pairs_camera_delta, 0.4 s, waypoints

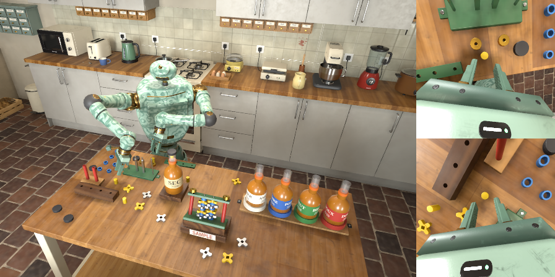R -508 183 1580, -37 87 33, -49 -49 72, 38. L -335 73 1764, -26 93 24, -80 -35 48, 38. Base. Camera 1106, 2 -84 -54

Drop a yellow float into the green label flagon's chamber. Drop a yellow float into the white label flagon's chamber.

R: position x=-22 y=+36 z=+7 rotation rx=+0.1 ry=-0.1 rz=-0.1 | L: position x=-15 y=+38 z=-4 rotation rx=-0.3 ry=+0.3 rz=-0.4 | base forward=+0 left=+0 turn_left=+0.0
